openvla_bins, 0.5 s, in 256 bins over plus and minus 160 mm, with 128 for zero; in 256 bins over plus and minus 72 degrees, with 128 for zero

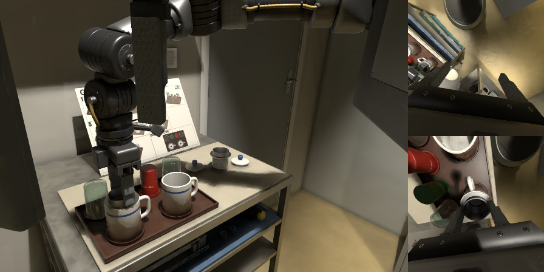R -175 121 562, -2 93 36, 64 29 -71, 55. L -55 -1 147, -2 93 36, -24 35 -91, 110. Base. Camera 442, 2 -93 -36

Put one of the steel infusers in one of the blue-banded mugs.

128 128 128 128 128 128 152 128 128 128 128 128 128 255 128 128 128
